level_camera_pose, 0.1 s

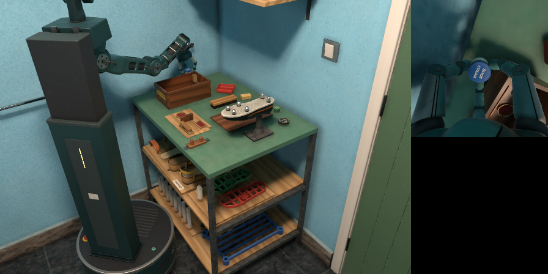R -146 821 1994, 15 97 20, 41 12 -90, 39, tips 0 -28 152, 24 14 151, -24 14 152. Base. Camera 913, -3 55 84, 100 5 0
R464705749515597520541512410039t500500500i500500500m500500500 B500500500

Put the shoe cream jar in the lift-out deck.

R465694746516597518539511408025t500509496i490494496m512493495
